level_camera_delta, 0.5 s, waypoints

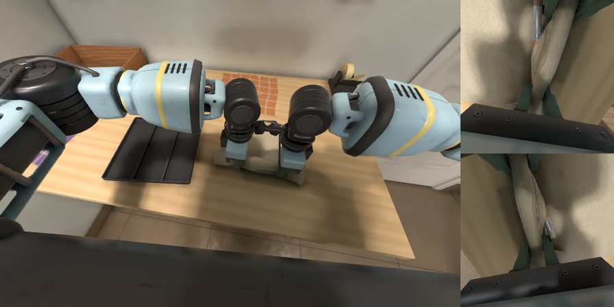R 144 408 234, 0 100 0, 17 0 99, 22. L 23 413 261, 1 100 -1, -18 -1 -98, 22. Base. Head 5 55. Camera 428, 0 82 57, 100 0 0

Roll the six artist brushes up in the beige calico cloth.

R500503500500501500497 L500500501500500500496
